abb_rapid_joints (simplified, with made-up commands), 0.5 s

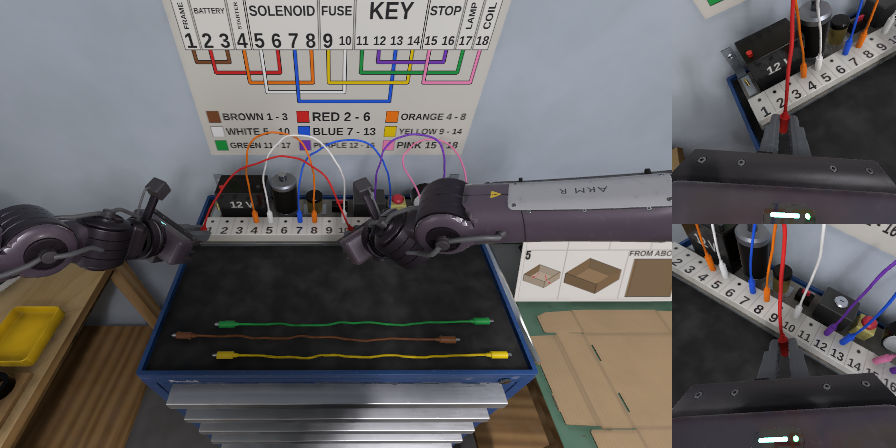R joints 101 34 -118 109 -32 -33 -66, 586 -34 94, 68 29 -68, 55 -81 19, 11. L joints 101 75 -120 112 -23 -13 -99, 584 275 95, 69 -27 -67, -52 -83 -20, 11. Torso joints 832. Base. Head 0 46. Camera 137 1 584, 70 0 -72, 0 -100 0
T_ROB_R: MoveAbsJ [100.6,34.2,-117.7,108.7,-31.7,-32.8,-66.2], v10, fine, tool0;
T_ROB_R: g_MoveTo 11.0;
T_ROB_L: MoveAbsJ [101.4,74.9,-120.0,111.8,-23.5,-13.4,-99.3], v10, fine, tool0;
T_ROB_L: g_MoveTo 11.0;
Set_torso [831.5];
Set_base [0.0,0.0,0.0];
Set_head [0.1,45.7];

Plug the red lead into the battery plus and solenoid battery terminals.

T_ROB_R: MoveAbsJ [88.4,14.7,-114.9,91.3,-15.6,-50.1,-61.2], v300, fine, tool0;
T_ROB_R: g_MoveTo 0.0;
T_ROB_L: MoveAbsJ [88.8,69.3,-119.9,106.2,4.9,-19.9,-93.6], v150, fine, tool0;
T_ROB_L: g_MoveTo 0.3;
Set_base [-0.1,0.0,0.0];
